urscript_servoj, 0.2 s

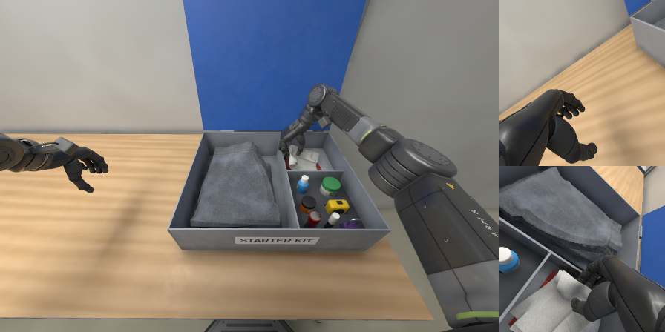R joints 92 18 -75 38 99 -87 -68, 635 -170 109, -1 -24 -97, 4 97 -24, 22, tips 15 28 124, 21 66 125, 4 63 124, -13 66 122, -27 68 109. L joints 107 89 -91 114 73 -69 37, 449 445 167, 0 0 -100, -99 -17 0, 59, tips 15 -10 124, 21 -84 125, 4 -84 126, -12 -85 122, -28 -87 109. Torso joints 234. Base. Head 0 38. Camera 127 1 526, 72 0 -69, 0 -100 0
servoj([1.6105, 0.3168, -1.3122, 0.6669, 1.7240, -1.5200, -1.1853]) # right
rq_move(196) # right
set_thumb([0.015, 0.028, 0.124]) # right
set_index([0.021, 0.066, 0.125]) # right
set_middle([0.004, 0.063, 0.124]) # right
set_ring([-0.013, 0.066, 0.122]) # right
set_little([-0.027, 0.068, 0.109]) # right
servoj([1.8640, 1.5527, -1.5933, 1.9855, 1.2678, -1.1985, 0.6523]) # left
rq_move(97) # left
set_thumb([0.015, -0.010, 0.124]) # left
set_index([0.021, -0.084, 0.125]) # left
set_middle([0.004, -0.084, 0.126]) # left
set_ring([-0.012, -0.085, 0.122]) # left
set_little([-0.028, -0.087, 0.109]) # left
set_torso([0.234])
set_base([0.000, 0.000, 0.0000])
set_head([0.0013, 0.6646])

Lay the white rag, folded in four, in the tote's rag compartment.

servoj([1.6117, 0.3069, -1.2974, 0.6659, 1.7363, -1.5224, -1.1838]) # right
rq_move(188) # right
set_thumb([0.015, 0.027, 0.124]) # right
set_middle([0.004, 0.070, 0.126]) # right
set_ring([-0.013, 0.067, 0.122]) # right
set_little([-0.027, 0.069, 0.109]) # right
servoj([1.8638, 1.5524, -1.5934, 1.9842, 1.2682, -1.1979, 0.6516]) # left
set_middle([0.004, -0.085, 0.126]) # left
set_ring([-0.012, -0.084, 0.122]) # left
set_head([0.0030, 0.6638])
